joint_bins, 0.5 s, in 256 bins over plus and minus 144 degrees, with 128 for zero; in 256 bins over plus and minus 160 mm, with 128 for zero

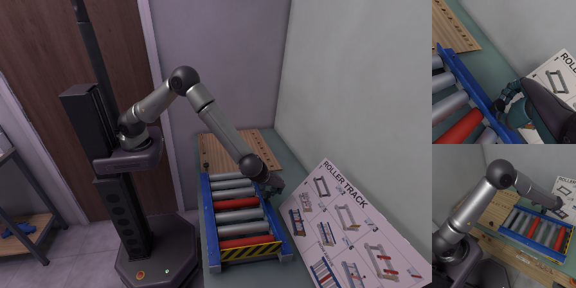R joints 29 55 -12 78 65 44 -103, 597 -274 112, 1 0 -100, 94 35 1, 22, tips 14 28 124, 24 67 125, 6 63 123, -10 42 56, -22 42 51. Torso joints 734. Base. Camera 326 -832 745, 9 83 -55, 99 -13 -3

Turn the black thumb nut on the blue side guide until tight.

111 127 116 135 132 107 165 19 128 126 129 129 130 128 128 130 128 128 129 127 128 128 128 129 128 128 128
